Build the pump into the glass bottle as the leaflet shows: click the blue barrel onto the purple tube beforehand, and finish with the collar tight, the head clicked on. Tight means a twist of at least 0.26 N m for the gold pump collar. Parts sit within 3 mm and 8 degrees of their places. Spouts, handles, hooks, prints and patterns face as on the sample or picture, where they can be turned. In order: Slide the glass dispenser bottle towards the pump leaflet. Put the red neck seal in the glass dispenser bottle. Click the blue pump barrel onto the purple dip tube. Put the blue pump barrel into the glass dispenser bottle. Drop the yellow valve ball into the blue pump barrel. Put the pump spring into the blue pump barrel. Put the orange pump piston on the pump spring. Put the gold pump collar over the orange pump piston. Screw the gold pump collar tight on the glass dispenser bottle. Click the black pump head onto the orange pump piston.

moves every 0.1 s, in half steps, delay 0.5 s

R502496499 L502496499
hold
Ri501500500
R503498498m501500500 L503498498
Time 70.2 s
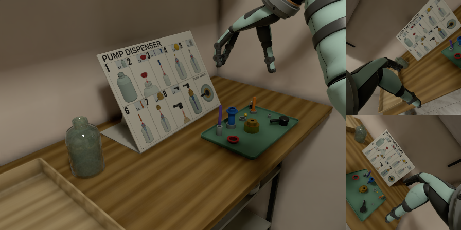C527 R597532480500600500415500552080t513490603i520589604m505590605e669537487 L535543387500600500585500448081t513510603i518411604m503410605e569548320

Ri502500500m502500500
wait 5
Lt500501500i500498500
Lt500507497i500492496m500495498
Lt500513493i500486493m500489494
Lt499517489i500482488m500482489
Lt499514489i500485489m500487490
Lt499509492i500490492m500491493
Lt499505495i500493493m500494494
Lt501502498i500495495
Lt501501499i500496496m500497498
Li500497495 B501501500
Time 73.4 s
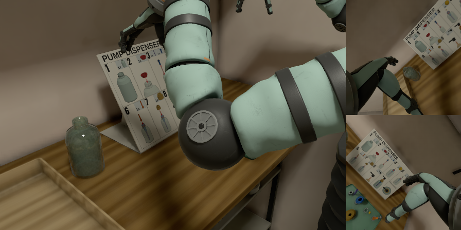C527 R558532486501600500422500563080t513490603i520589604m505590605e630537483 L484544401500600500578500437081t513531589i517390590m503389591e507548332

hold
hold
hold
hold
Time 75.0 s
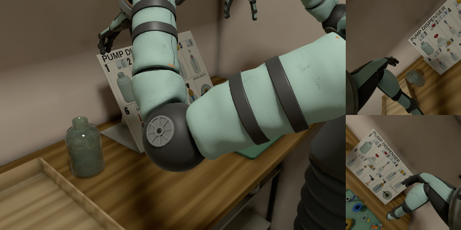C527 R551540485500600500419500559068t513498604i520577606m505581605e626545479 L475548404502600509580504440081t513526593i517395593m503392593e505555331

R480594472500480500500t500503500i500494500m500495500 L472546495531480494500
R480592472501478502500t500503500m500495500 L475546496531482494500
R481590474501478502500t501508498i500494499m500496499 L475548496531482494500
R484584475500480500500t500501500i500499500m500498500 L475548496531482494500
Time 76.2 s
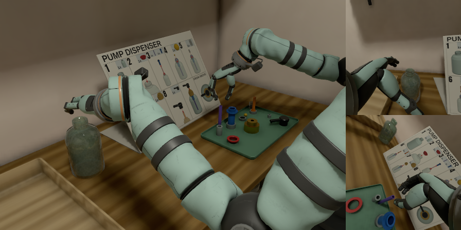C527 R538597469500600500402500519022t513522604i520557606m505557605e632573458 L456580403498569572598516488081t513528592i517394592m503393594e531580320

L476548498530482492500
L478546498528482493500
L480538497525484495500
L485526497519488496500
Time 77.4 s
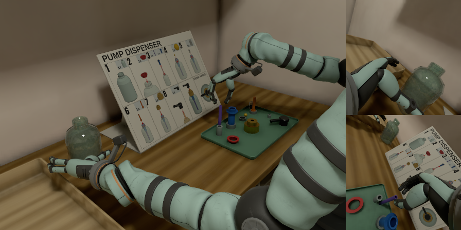C527 R538599468500600500402500519022t513522604i520557606m505557605e632573457 L442605403476524594597501525081t513528592i517394592m503393594e534581327

R503494496
hold
L502494499
hold
L502496499
R502502499 L500498504t500495504i500503503m500505504
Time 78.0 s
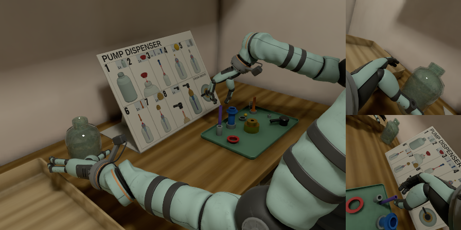C527 R538599468500600500402500519022t513522604i520557606m505557605e632573457 L442605403476524594597501525081t513528592i517394592m503393594e534581327

R500512500 L498500513
R500528500 L494506526m500505504
R501542502 L489510545i500504504m500505504
R501550502 L488510552t500499501i500505504m500505504
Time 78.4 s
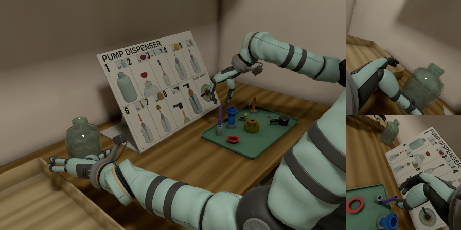C527 R538598468500600500402500519022t513522604i520557606m505557605e632573457 L442605403476524594597501525081t513528592i517394592m503393594e534581327

R502548499 L490510547499500498500t500499501i500506504m500506503
R503540498 L492506534t500498501i500508504m500506503
R503526498 L496502521t500497502i501507504m500506503
R502512499 L500498512t500496502m500505503
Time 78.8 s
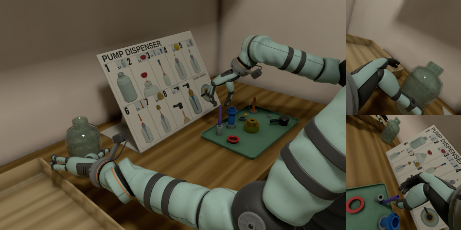C527 R538603468500600500402500519022t513522604i520557606m505557605e633574456 L441606408476524594597500525081t513524595i517396595m503398598e530578332

Lt500497502i500504503m500505503
R502498499 Lt500502499i500505503m500505502
Li500506503m500505501
Li500506502m500505500
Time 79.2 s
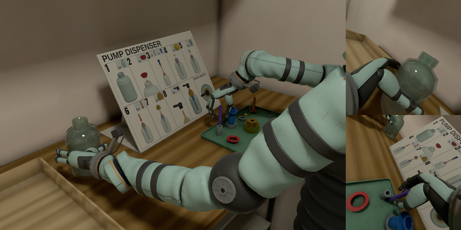C527 R538614469500600500402500518022t513522604i520557606m505557605e633576454 L438609417476524594597500524081t513522597i517404600m503405602e525573340

Li500505501m500505500
Li500499500m500505500
Rt500503500i500496500m500496500 Lm500505500
Rt500504500i500494500m500495500 Lm500505500
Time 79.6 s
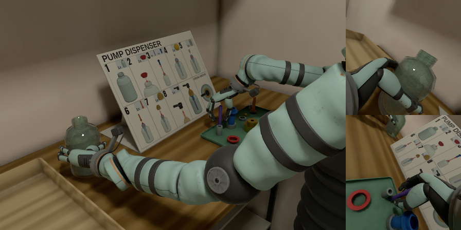C527 R538615469500600500402500519022t513522604i520557606m505557605e633576453 L438609418476524594597500525081t513519599i518408603m503410605e524572341

Ri500494500m500495500 Lt500495502i500506502m500501500
Rt500504501i500494500m500495500 Lt500488505i500512503m500502501
Rm500495500 Lt501482507i499515503m500505501
Rt500504500 Lm500507500
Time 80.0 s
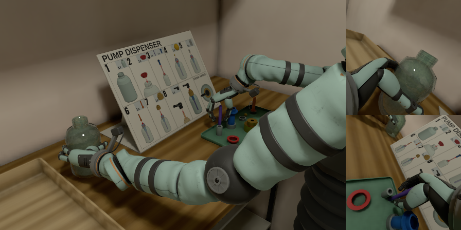C527 R538615469500600500402500519022t513522604i520557606m505557605e633576453 L438609418476524594597500525081t513522597i518413605m504416605e524572341

Rt500503499i500497499m500498499 Lm500507500
Rt500507498i500496499m500497499 L502498499t499488504m500507500
Rt500503500i500499500m500499500 Li500511502
Rt500503499i499498499m500499500 Li500512502m500508500
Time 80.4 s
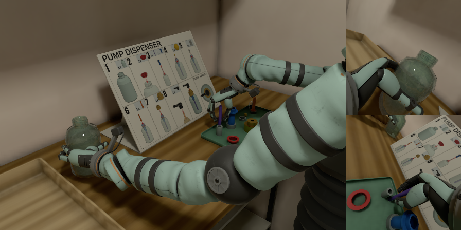C527 R538615469500600500402500519013t513526604i520551606m505552605e633576453 L438609418476524594597500525081t513521597i518415606m504417605e524572341

Rt501506498i499495498m500497499
Rt501504499i499497499m500499499
Rt501504499i500496499m500498499 Lt498490503
Rt501505499i499496499
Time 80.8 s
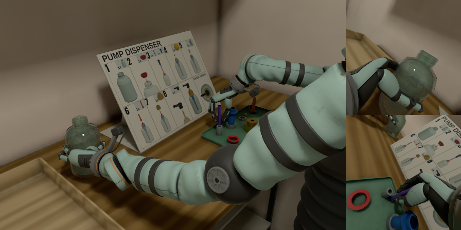C527 R538615469500600500402500519005t513530604i520547606m505547605e633576453 L438609418476524594597500524081t514517600i518416606m504417606e524572341

hold
Rt501504499 Le492496493
Ri499497499m500499500 Le484494488
Le484492488
